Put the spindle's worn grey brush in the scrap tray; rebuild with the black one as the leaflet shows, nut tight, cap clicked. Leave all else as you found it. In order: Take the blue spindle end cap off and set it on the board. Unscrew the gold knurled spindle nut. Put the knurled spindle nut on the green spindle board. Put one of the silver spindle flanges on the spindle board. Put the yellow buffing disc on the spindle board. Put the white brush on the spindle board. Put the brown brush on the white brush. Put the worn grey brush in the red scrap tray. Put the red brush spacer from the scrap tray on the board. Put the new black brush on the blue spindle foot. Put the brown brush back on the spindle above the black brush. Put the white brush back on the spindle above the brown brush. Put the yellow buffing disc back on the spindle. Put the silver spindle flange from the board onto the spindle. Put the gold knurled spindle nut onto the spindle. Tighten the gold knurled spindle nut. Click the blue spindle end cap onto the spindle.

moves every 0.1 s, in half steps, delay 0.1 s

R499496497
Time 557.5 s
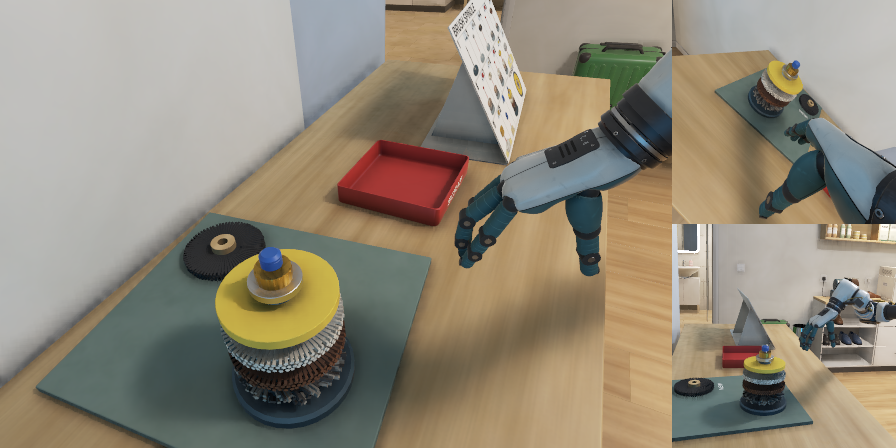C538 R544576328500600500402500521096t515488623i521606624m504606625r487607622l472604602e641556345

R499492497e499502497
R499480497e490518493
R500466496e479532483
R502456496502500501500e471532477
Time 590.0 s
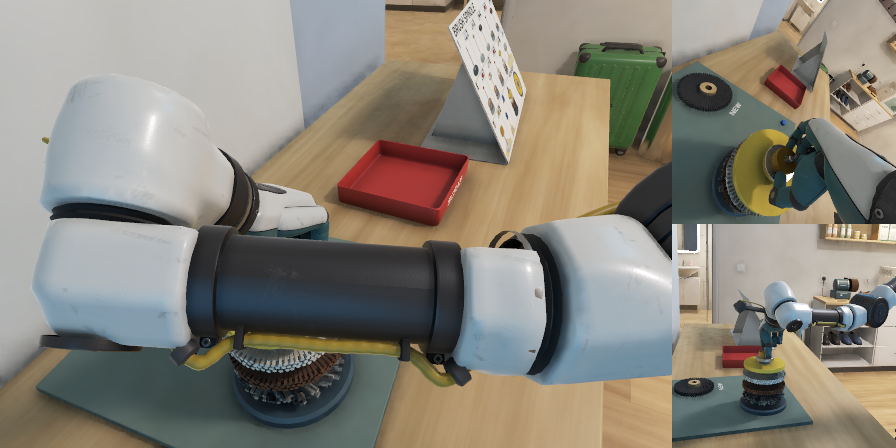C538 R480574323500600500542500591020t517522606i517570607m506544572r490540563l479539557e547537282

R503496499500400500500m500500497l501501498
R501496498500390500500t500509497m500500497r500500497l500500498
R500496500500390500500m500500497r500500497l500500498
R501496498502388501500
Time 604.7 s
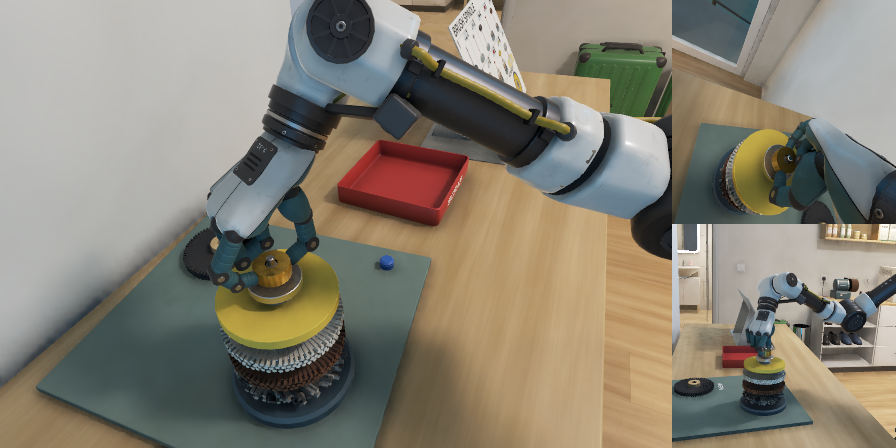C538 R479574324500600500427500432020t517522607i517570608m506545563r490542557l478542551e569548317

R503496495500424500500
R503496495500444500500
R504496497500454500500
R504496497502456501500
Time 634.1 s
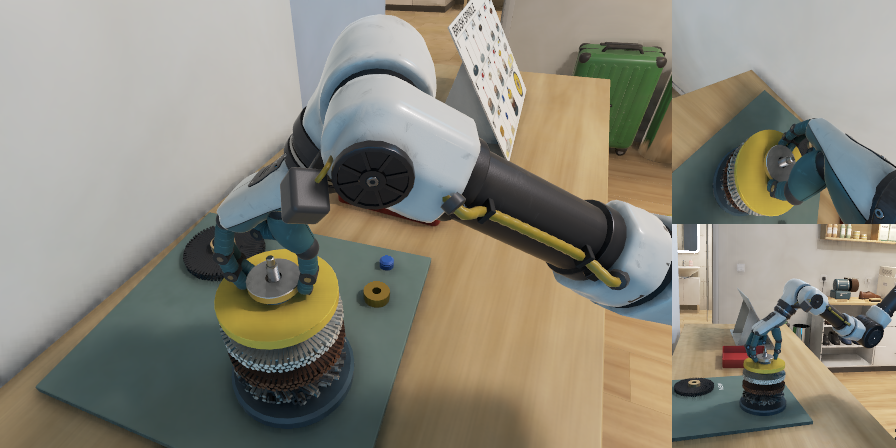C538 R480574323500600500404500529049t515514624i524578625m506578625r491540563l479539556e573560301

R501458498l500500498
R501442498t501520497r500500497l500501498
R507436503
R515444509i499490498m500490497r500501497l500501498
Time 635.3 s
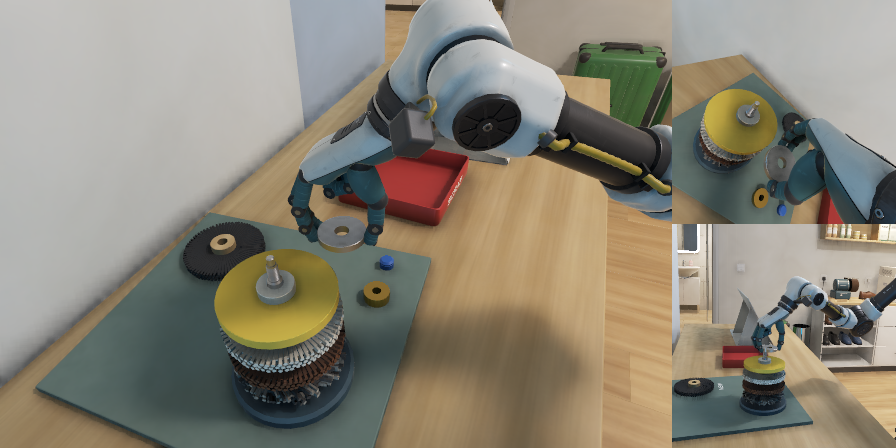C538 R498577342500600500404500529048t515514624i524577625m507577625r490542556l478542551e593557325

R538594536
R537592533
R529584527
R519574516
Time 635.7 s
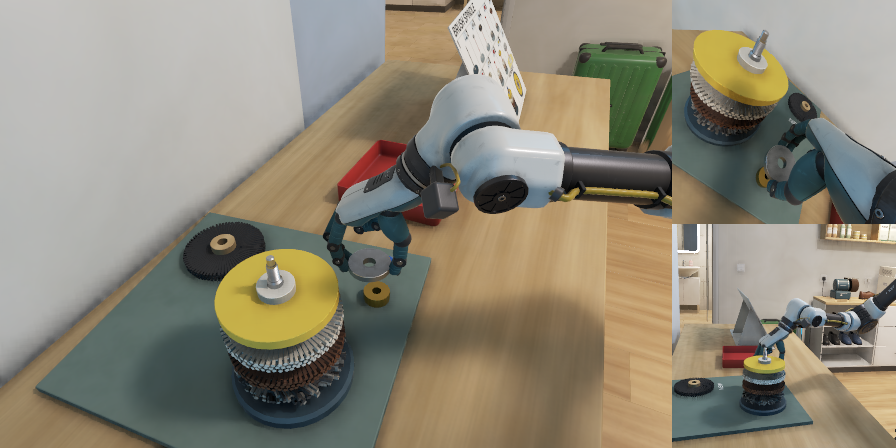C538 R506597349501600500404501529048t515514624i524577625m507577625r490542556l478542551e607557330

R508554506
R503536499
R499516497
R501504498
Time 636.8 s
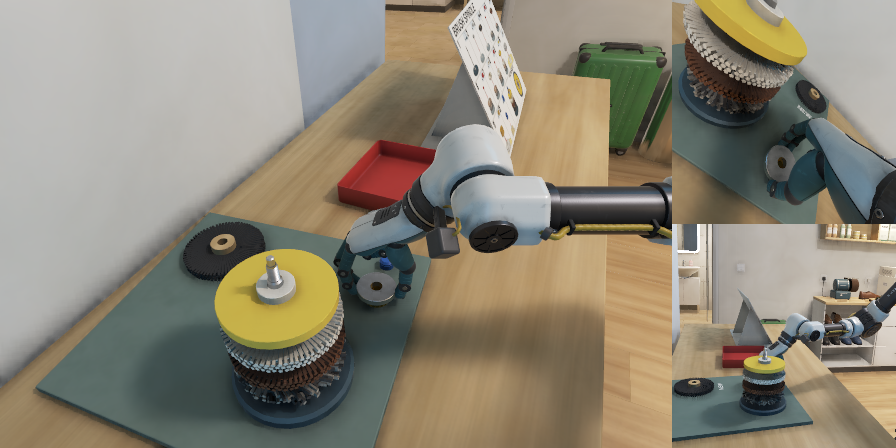C538 R507608351500600500404500529049t515513625i524577625m507578626r490542556l478542551e609560326

Rt500495500i500505500m500505500
R501494498t500484499i500517499m500517499r500500503l500498504
R501482498i500517500m500517500r500499504l500499503
R501466498t500490500i500512500m500512500r500498507l501498506
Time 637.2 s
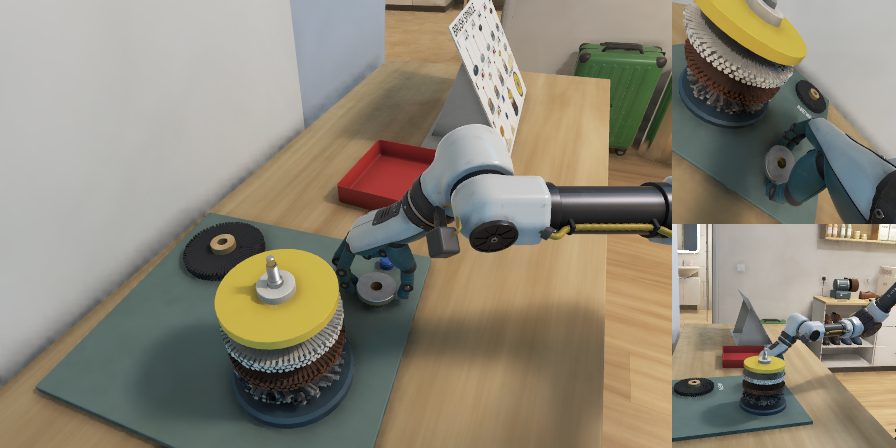C538 R507608351500600500404500529063t515506625i524585626m507585626r490542557l478541551e609560326

R501446498r500499504
R501434498r500500504l500500503
R502440496t500501500r500500502l500500502
R501456498r500500502l500500502
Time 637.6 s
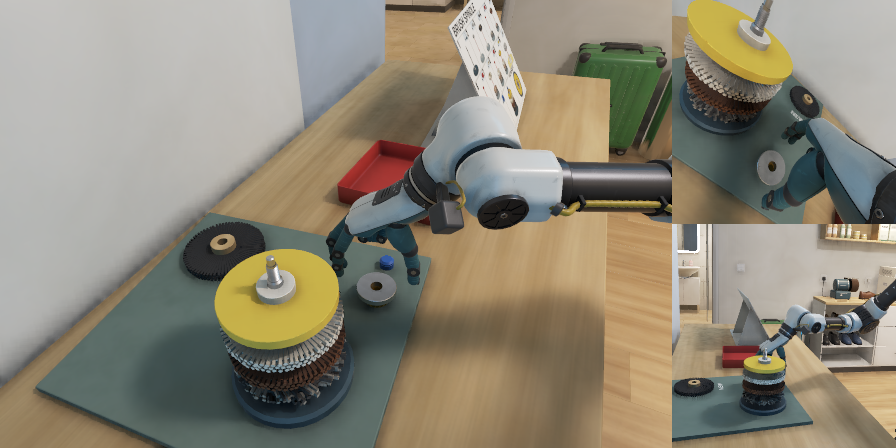C538 R507599351500600500404500529086t515496625i524597625m507597626r490541563l479539557e610557331

R501474498r500500502
Rr500500502
Rr500499501
hold
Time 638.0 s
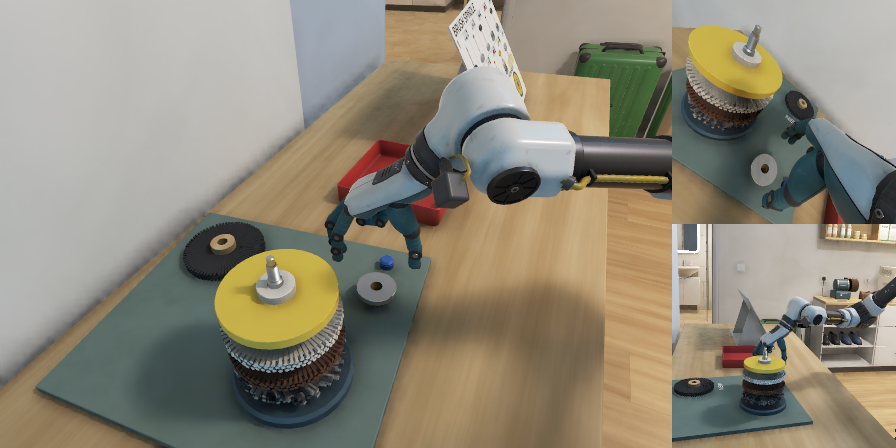C538 R507593351500600500404500529085t515497624i524597625m507597626r490541566l478539559e610554334

hold
Ri499500500m500499500
Rt500498500i497503500m499484497
Rt500494499i494506499m498460482
Rt500492499i493507499m499453463
Rt500493499i494505499m501466454
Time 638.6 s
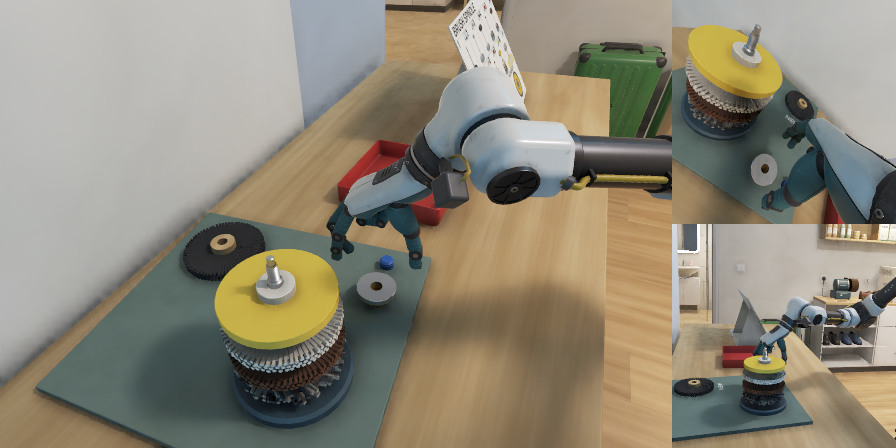C538 R507593351500600500404500529079t515495624i521600625m505578621r490540566l478539559e610554334

hold
hold
Rm500499496
Ri500502499
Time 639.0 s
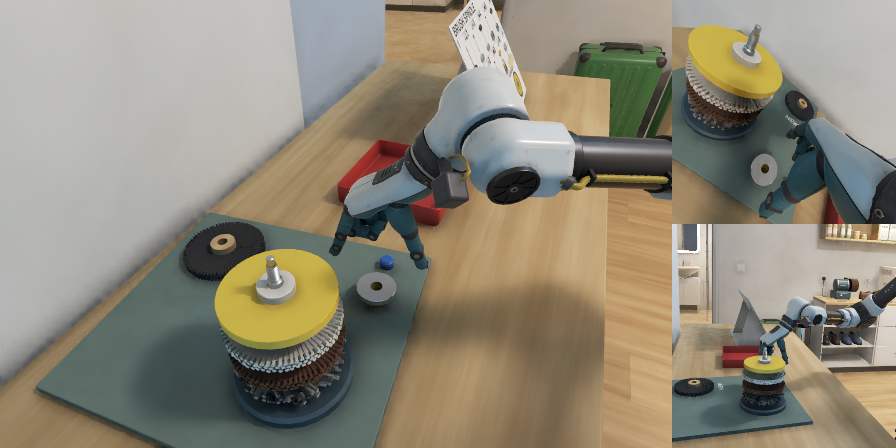C538 R507593351500600500404500529071t515488623i515604624m506544576r490540566l478539559e610554334

R497490496496500503500t500511501i499488501
R491480491492500503500
R482468487485500504500t500513501i500489500
R472458480480500506500t500510496i500492492
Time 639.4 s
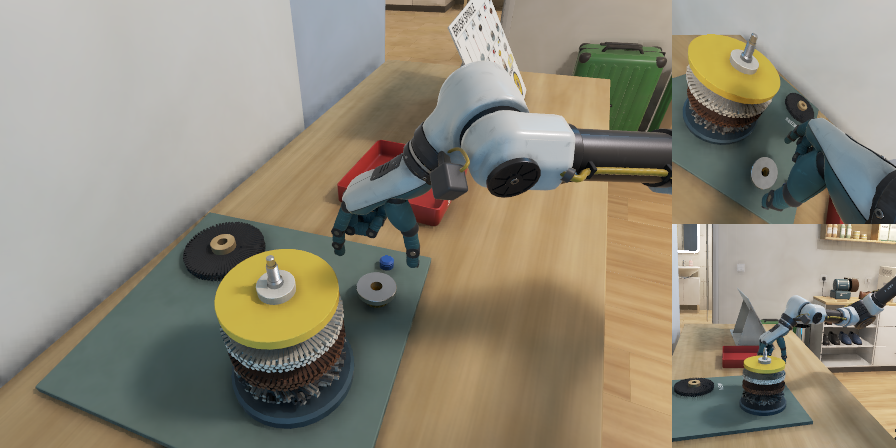C538 R506591350499600496404500529054t515498624i514592626m506543575r490540566l478539559e610553335

R466452478476500509500t500506497i500496496
R465452477476500509500t500505494i500497494
R465456477476500509500t500503500i500499501m500500499
R465458477474500508500t500507502i501493499m500500498r500501498l501500499
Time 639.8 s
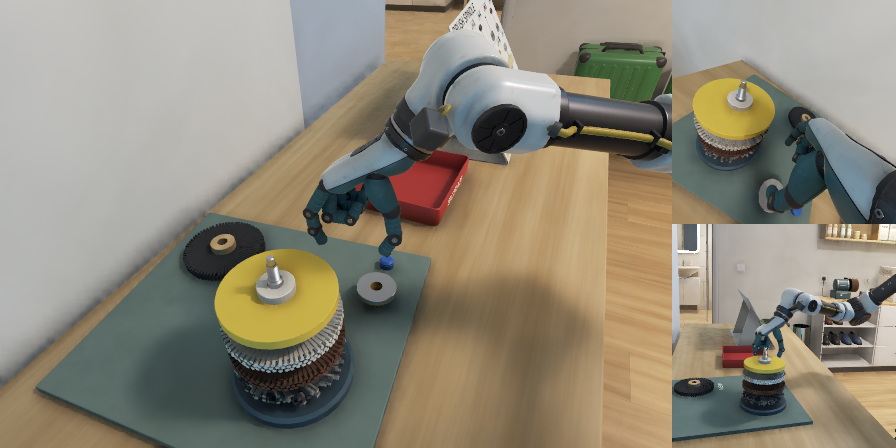C538 R499582345493598479404500529042t515507620i515585620m506543575r490540566l478539559e605550337

R464460474474500508500t500501497i500500498m500500499r499500500l500500501
R462462473472500509500t500503497i500498499l501500500
R462464473472500509500t500507496i500495500m500500498r500500498l500500499
R462464473473500510500t500498498i500502499m500500501r500500501l500500501
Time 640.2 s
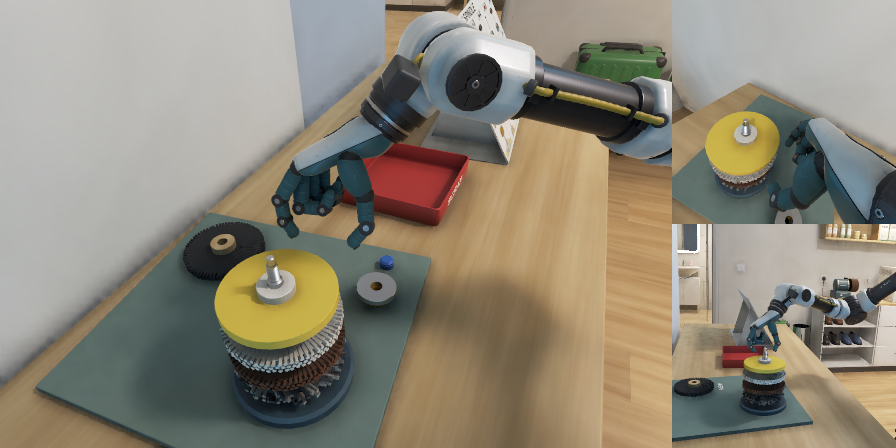C538 R490575340488591461404500529037t515511619i515583619m506543573r490540566l479539559e598549337

R465468475477500507500t499496499r500500501l500500501
R472476480482500505500
R482482487489500504500t500497500
hold
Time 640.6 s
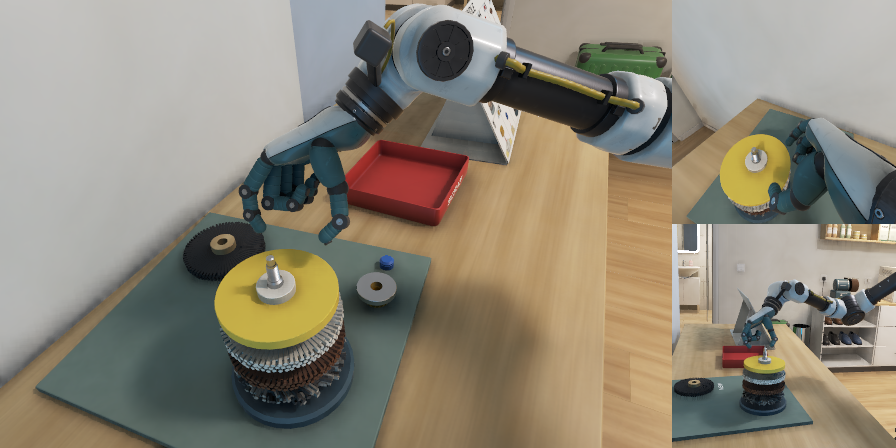C538 R483569335484584447404500529040t514509618i515585618m506543574r490540566l479539560e592548335

hold
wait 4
R504496497
hold
hold
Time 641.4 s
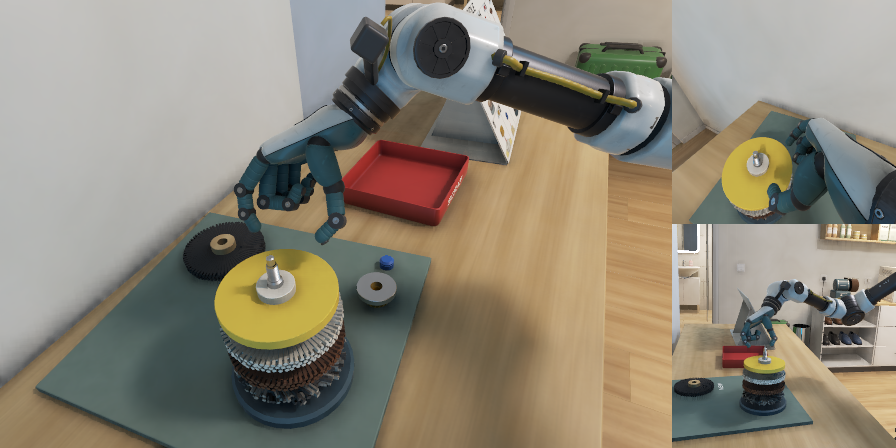C538 R483569334484583447404500529041t515508617i515585618m506543574r490540566l479539560e591548335

hold
R496508485t500505492i500495492
R491520472
R489526462t500504493i500496493
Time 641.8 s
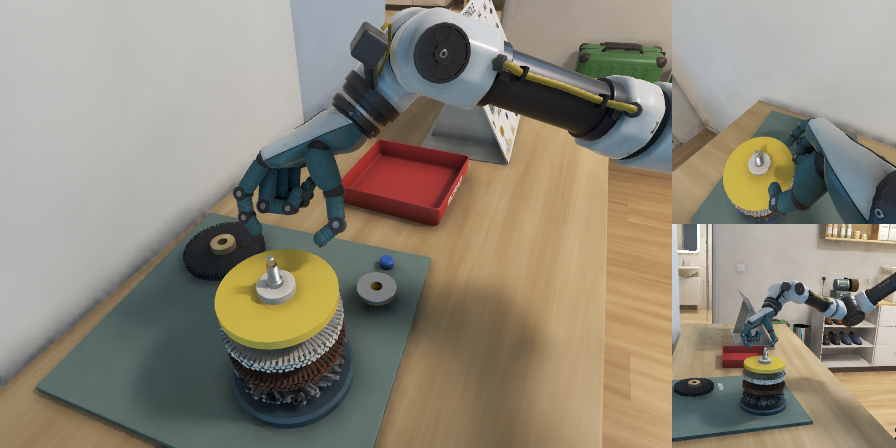C538 R482570333484583447404500529036t515511614i515581613m506543574r490540566l479539560e591549334

R489526462499500502500t501504495i501496496
R490526464t501504497i501495498
R493524468t501505498
R496516476t501505499i501495500
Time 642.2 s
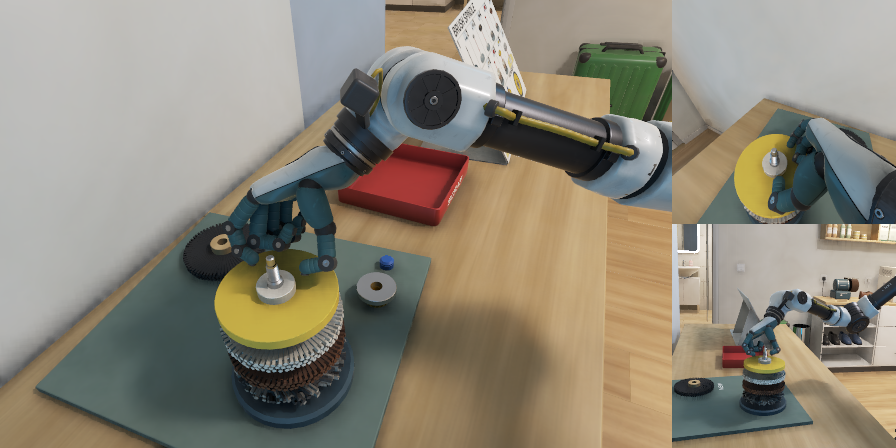C538 R480576326483583446404500529028t516517607i516576608m506543574r490540566l479539560e589554327

R499508484i501495500
R500502491t500504500i500495500
Rt500503500i500495500
R502498496t500501500i500497499
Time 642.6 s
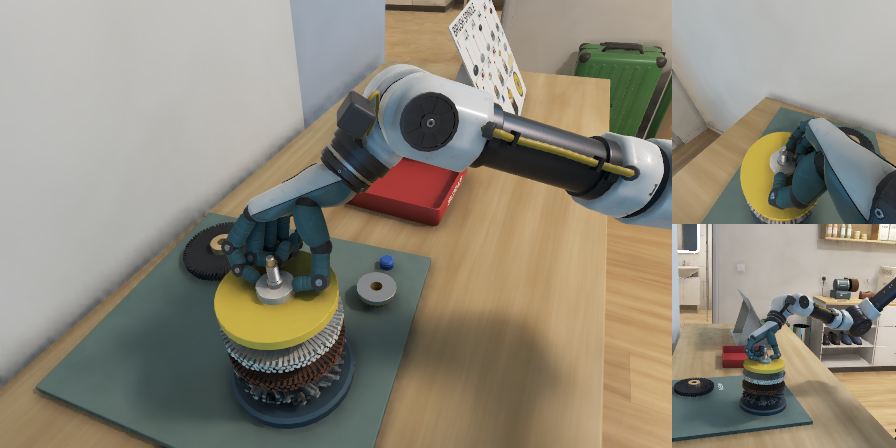C538 R479578323483583446404499529021t516521607i517571608m506543574r490540566l479539560e588556324

Rt500507498i501492497m500500497r500500497l500500498
Rt501513496i503487494l501500497
Rt501515495i503486493m500500497r500500497
Rt501516495i503483493m500500497r500500497l501501497
R500494496m500500497r500500497
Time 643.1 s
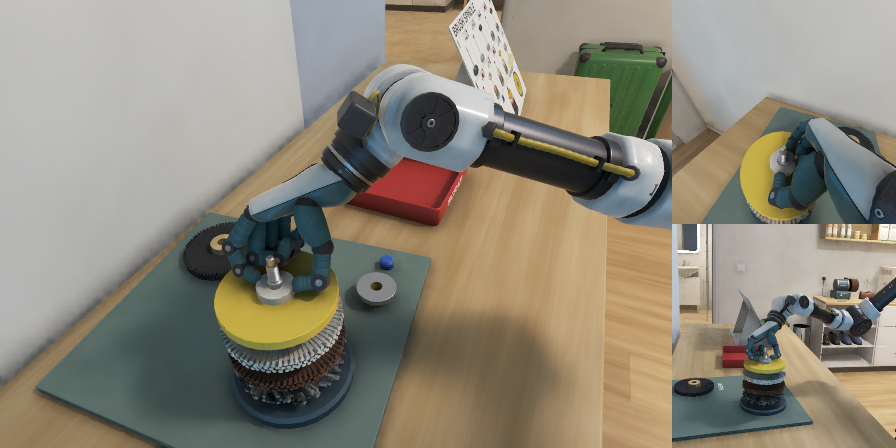C538 R479579323483583446404500529021t517521607i517570608m506544571r490540563l479539557e588556324

R500484496t501517494m500500497r500500497l500500498
R502468496m500500497r500500497l500500498
R502446496
R502430496m500500497r500501497l500501498
